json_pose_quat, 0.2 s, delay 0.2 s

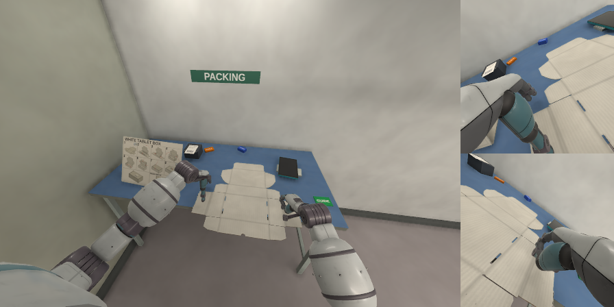R 673 -125 833, 14 3 -99, 96 22 14, 0, tips 45 96 117, 40 130 152, 7 50 80. L 676 335 857, -5 -12 -99, -98 -20 7, 119, tips 21 14 152, 30 -130 153, 6 -124 156. Base. Head 17 36. Camera 131 25 1551, 78 23 -58, 29 -96 0
{"right": {"position": [0.673, -0.125, 0.833], "rotation": [0.043, 0.620, 0.781, 0.056], "gripper": 0.000, "thumb": [0.045, 0.096, 0.117], "index": [0.040, 0.130, 0.152], "middle": [0.007, 0.050, 0.080]}, "left": {"position": [0.676, 0.335, 0.857], "rotation": [0.062, 0.774, -0.630, 0.019], "gripper": 0.119, "thumb": [0.021, 0.014, 0.152], "index": [0.030, -0.130, 0.153], "middle": [0.006, -0.124, 0.156]}, "base": [0.000, 0.000, 0.000], "head": [0.289, 0.620]}

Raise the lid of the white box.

{"right": {"position": [0.590, -0.072, 0.841], "rotation": [0.060, 0.604, 0.791, 0.078], "index": [0.040, 0.136, 0.149]}, "left": {"position": [0.750, 0.353, 0.861], "rotation": [0.075, 0.810, -0.563, 0.149], "thumb": [0.021, 0.013, 0.152], "index": [0.030, -0.130, 0.154], "middle": [0.006, -0.130, 0.155]}}
